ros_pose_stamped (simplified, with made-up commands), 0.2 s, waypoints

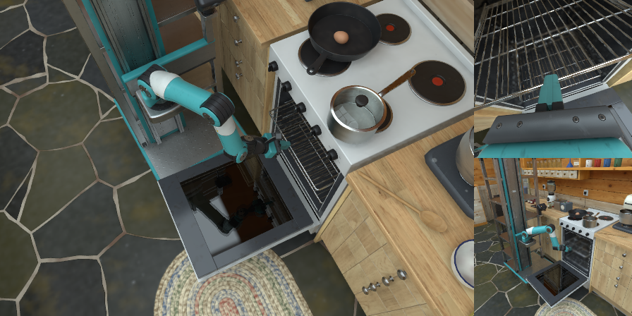R 640 262 568, 27 87 -41, 95 -30 0, 0. Camera 1196 -268 1989, -39 20 -90, 51 86 -3
pose: {position: {x: 0.6399, y: 0.2625, z: 0.5677}, orientation: {x: -0.677, y: -0.496, z: -0.437, w: 0.322}}
gripper: {position: 0.0000}

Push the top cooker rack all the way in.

pose: {position: {x: 0.6435, y: 0.3028, z: 0.5676}, orientation: {x: -0.676, y: -0.496, z: -0.439, w: 0.323}}
